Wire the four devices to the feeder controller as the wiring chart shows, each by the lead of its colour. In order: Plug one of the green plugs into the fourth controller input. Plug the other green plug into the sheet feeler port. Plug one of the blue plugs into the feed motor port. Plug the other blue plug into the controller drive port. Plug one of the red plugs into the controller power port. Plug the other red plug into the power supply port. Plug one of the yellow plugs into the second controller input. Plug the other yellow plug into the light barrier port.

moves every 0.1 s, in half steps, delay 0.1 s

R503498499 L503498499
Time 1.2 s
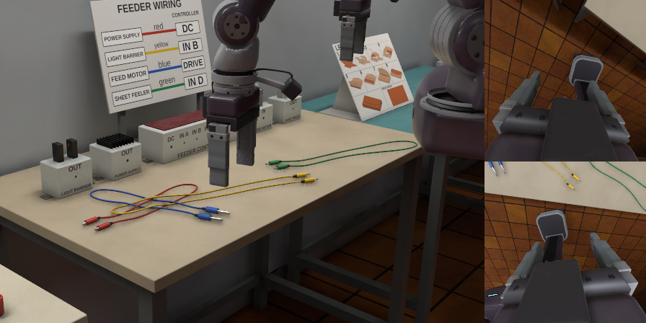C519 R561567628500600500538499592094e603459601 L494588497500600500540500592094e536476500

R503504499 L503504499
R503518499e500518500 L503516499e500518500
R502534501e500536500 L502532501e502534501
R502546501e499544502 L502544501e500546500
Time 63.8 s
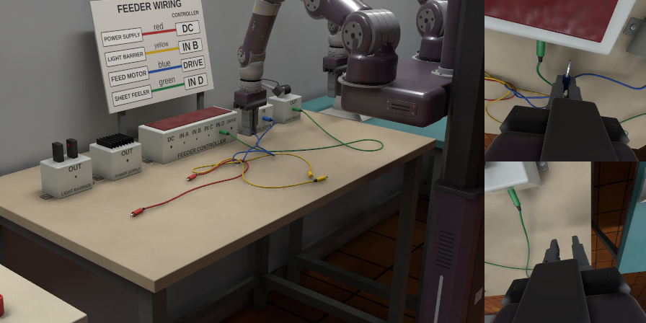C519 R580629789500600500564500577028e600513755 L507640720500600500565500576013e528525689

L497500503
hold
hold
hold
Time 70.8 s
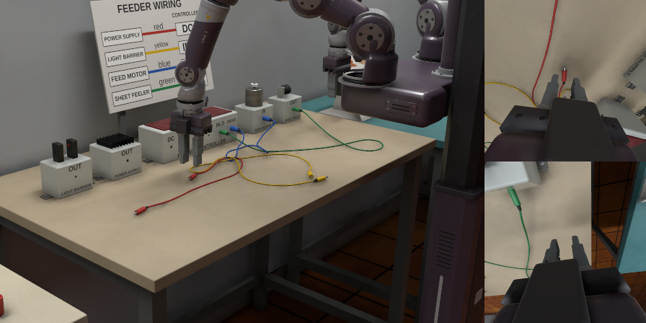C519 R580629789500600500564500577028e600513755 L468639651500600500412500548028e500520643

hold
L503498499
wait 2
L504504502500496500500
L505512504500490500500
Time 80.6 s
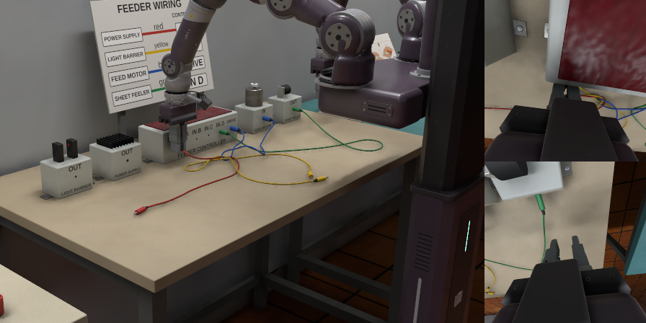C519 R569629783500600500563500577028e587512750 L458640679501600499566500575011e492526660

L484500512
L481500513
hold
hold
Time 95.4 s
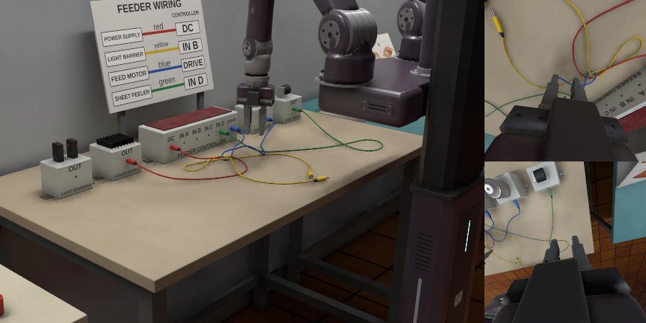C519 R573575780500600500571500570028e602483726 L514629687499600500400499507028e522504673

L535498520501470498500
L523498512500480500500
L513500506500490500500
L505500502
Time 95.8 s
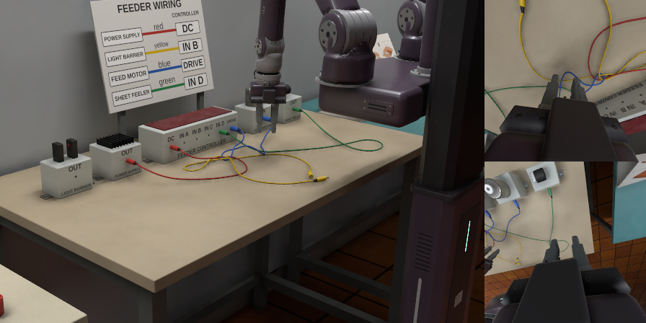C519 R573575780500600500571500570028e602483726 L518629689500600500400500494028e526504676

hold
hold
L502498496500498500500
hold
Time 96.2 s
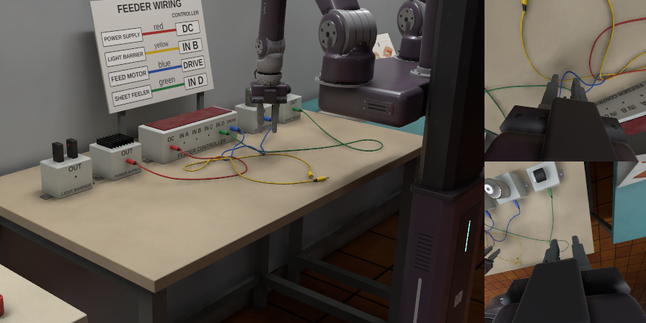C519 R573575780500600500571500570028e602483726 L518629690500600500400500493028e526504676

B499501499
B495506491
B487513479
B479521466
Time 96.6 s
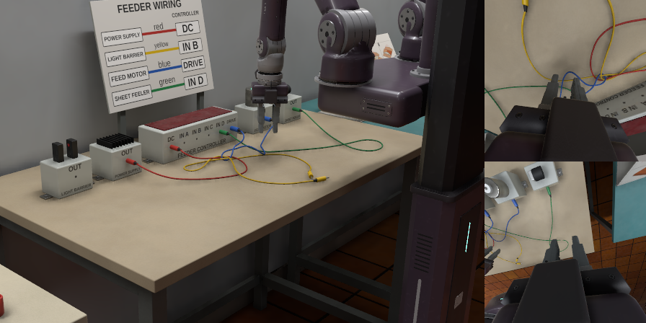C519 R579575776501600499574500567028e605483722 L520629689500600499400500498028e527503675

B472529454
B467535444
B463540436
B459544430
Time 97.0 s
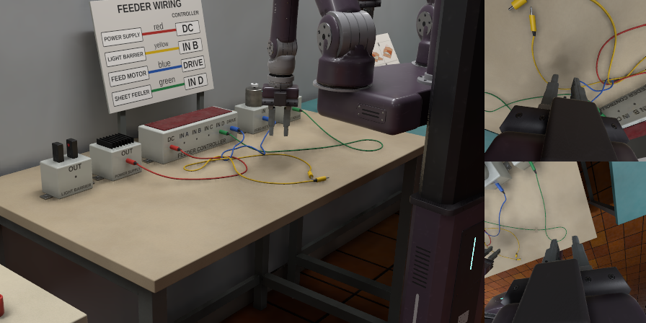C519 R602575755500600500585500552028e617483699 L529629679500600500401500516028e533503666

B457547427
B458547427
B459545429
B461543432
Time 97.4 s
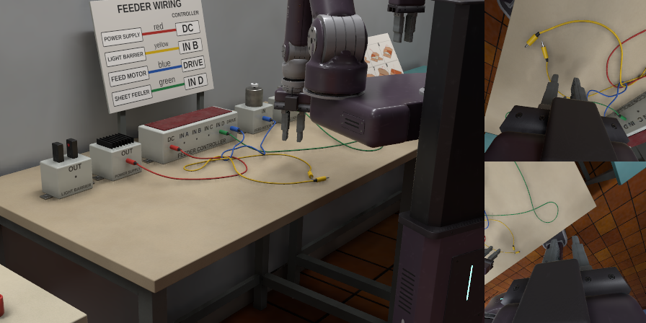C519 R622575727500600500594500535028e627483667 L536629668500600500406500535028e537504653

B465539439
R497500501500502500500 B470532449
B476525460
R501502503500500500500 B483517472
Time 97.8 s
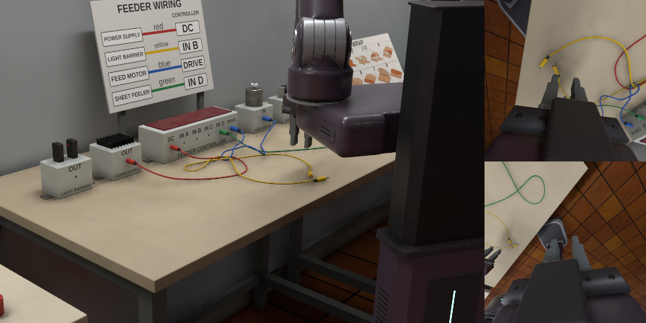C519 R634574702500600500598500518028e630483642 L539628657500600500413500549028e539504643

B491509485
hold
hold
L501500503
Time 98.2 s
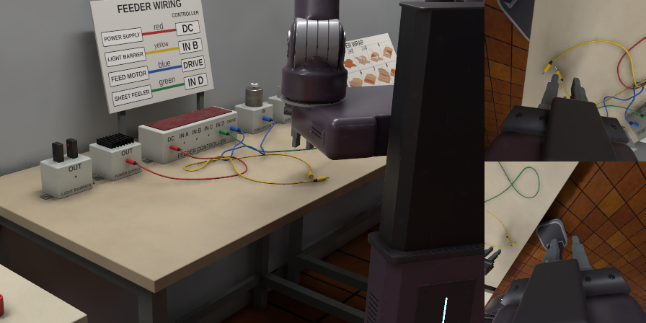C519 R636575699500600500599500516028e630483638 L540629656500600500414500552028e539504641

hold
hold
hold
hold
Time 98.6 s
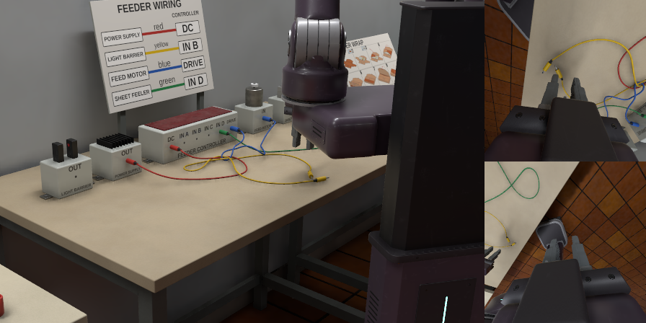C519 R636575699500600500599500516028e630483638 L540629656500600500414500551028e539504641

R500498500
hold
hold
R494502493500496500500 L489494495
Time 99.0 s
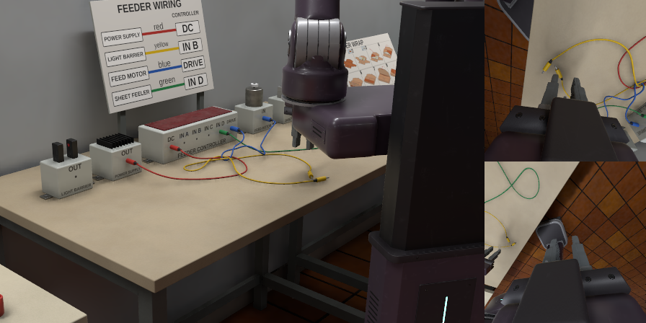C519 R636575699500600500599500517028e630483638 L540629657500600500414500552028e539504641

R487506490500488500500 L476490494
R477514488500478500500 L457484494
R466522483500468500500 L438480492500502500500
R453530477500456500500 L423478490500510500500
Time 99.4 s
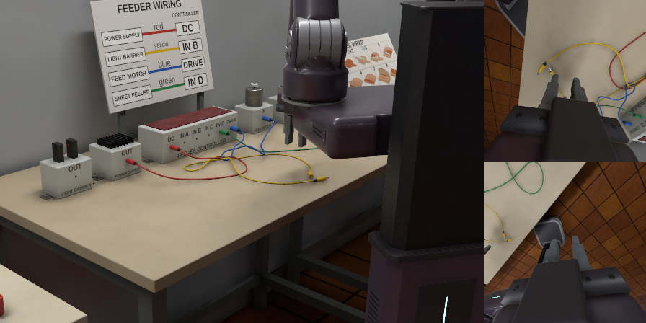C519 R631579697500600500593500536028e628483638 L529625655500600500415500553028e532501639

R442536472500448500500 L417478489500520500500
R437542470502442501500 L428484490500540500500
R436544467502436501500 L444490493500556500500
R436546467500434500500 L452494494501564503500
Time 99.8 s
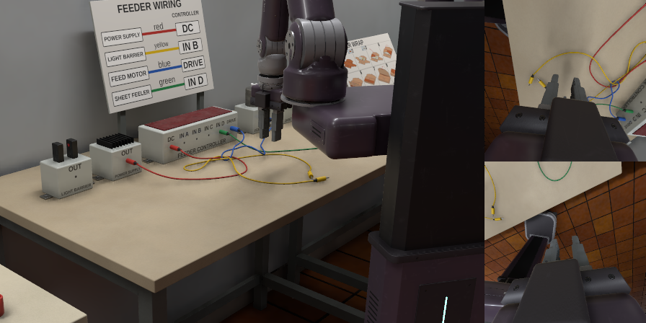C519 R618588691501600500572499570028e623484638 L516622654501600500432501574028e520498635

R435548469500436500500 L452496494501566503500
R435548469499436502500 L452498494500564500500
R434546466499436502500 L453498492500562500500
R431546467501434503500 L453498492500564500500
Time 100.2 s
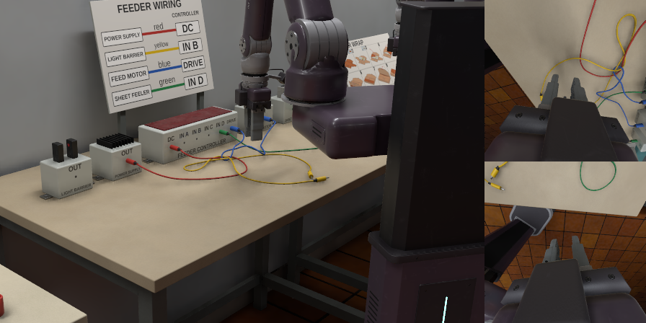C519 R602600684501600500524500597028e616488641 L504622653501600500482500598028e513498633

R433548468501434503500 L455496493500564500500
R436548467501436503500 L455496493499564502500
R435546469499436502500 L455498493501564503500
R433546468499434502500 L455498493500564500500
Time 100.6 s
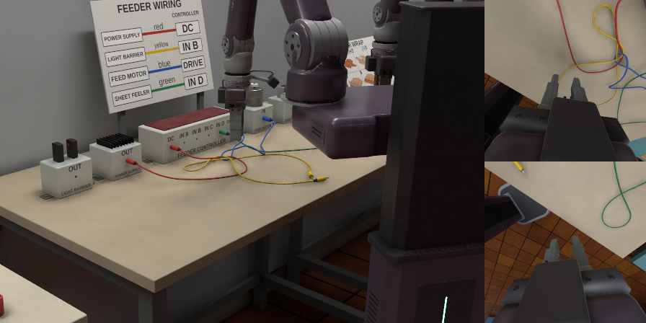C519 R587611677501600500474501596028e606493643 L493622651500600500531499595028e506499630

R433546468501434503500 L455496493500564500500
R433548468501436503500 L455496493500562500500
R435548469501436503500 L459496495499560502500
R435546469499434502500 L465498495501552503500
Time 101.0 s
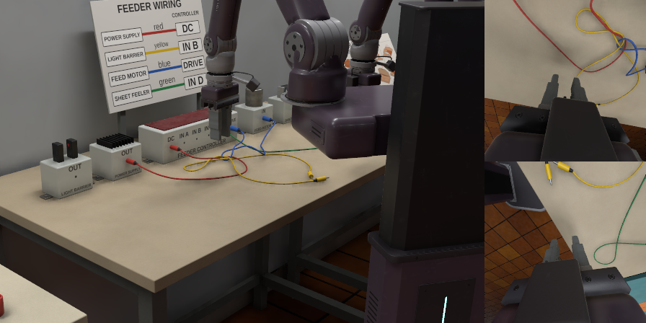C519 R572622670501600500431500572028e594501645 L483621651500600500570500571028e500500628

R433546468499434502500 L472498494500540500500
R433548468499434502500 L482498496500528500500
R435548469501436503500 L490498498499516502500
R439544470501440503500 L496498498499508502500
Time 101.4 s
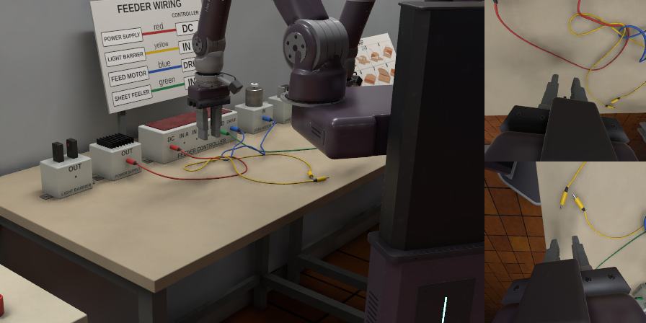C519 R557632663501600500405501530028e582510644 L479621650500600500582500557028e498501627

R444540473499444502500
R453534477499452502500
R462526481501462503500
R474516489501476503500
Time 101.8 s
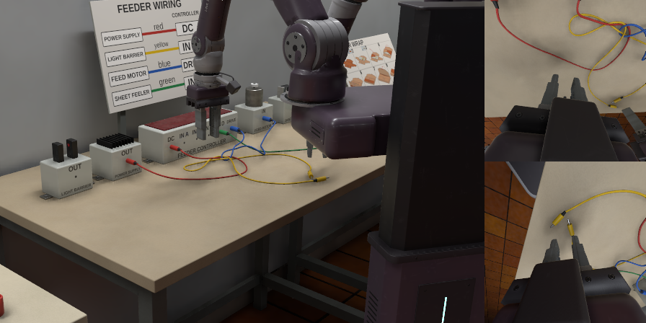C519 R548640659501600500400501497028e573518641 L479621650500600500583500556028e498501627

R487508494499486502500
R495502496
hold
hold
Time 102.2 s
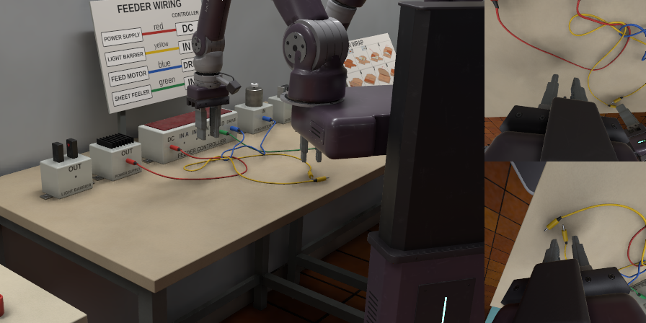C519 R546640658500600500400500493028e572520641 L479621650500600500582500557028e498501627

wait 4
R504498500
hold
hold
hold
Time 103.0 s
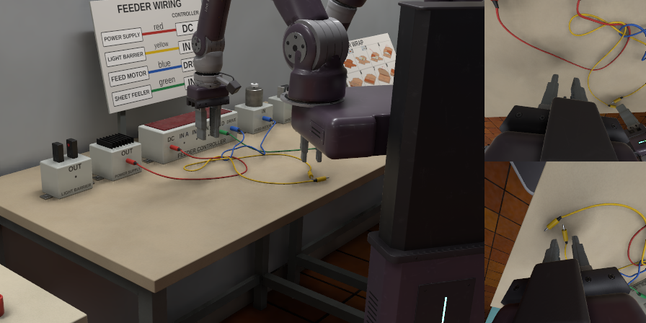C519 R547640659500600500400500493028e572519641 L479621650500600500582500557028e498501627

R502508501
R502518505
R505530509502502501500
R505540509502504501500
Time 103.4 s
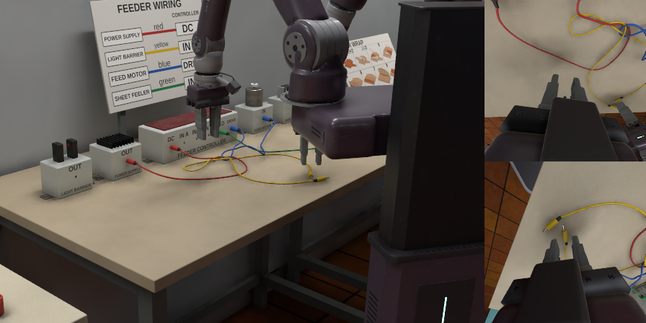C519 R547646660501600500400501494028e571523643 L479621650500600500582500557028e498501627

R502536505
R504528502
R503518499
R503512499
